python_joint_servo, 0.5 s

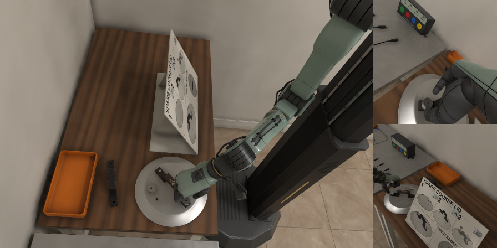R joints -49 -13 114 -21 -70 35, 386 268 942, 0 0 -100, 97 26 1, 21, tips 19 28 149, 20 84 150, 8 53 90, -14 49 80. Torso joints 834. Base. Camera 499 588 1862, -9 -55 -83, -99 -3 13
arm.servo_j([-0.848, -0.223, 1.986, -0.361, -1.218, 0.615])
arm.gripper.move(0.021)
arm.move_thumb(0.019, 0.028, 0.149)
arm.move_index(0.020, 0.084, 0.150)
arm.move_middle(0.008, 0.053, 0.090)
arm.move_ring(-0.014, 0.049, 0.080)
torso.move(0.834)
base.move(0.000, 0.000, 0.000)

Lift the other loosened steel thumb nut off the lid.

arm.servo_j([-0.927, -0.183, 1.876, -0.510, -1.290, 0.936])
arm.move_thumb(0.019, 0.028, 0.148)
arm.move_middle(0.008, 0.053, 0.089)
arm.move_ring(-0.014, 0.048, 0.080)
